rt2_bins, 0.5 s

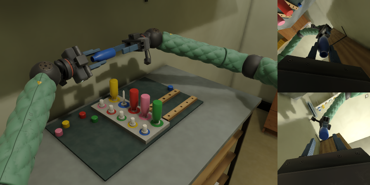R 852 -51 295, 0 100 0, -97 0 22, 58. L 852 45 296, 1 -100 0, 64 0 77, 36. Base. Camera 236 523 610, 57 -64 -51, -74 -67 1

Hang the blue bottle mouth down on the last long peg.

0 127 139 128 128 128 128 120 128 128 128 128 128 128 179 128 128 128
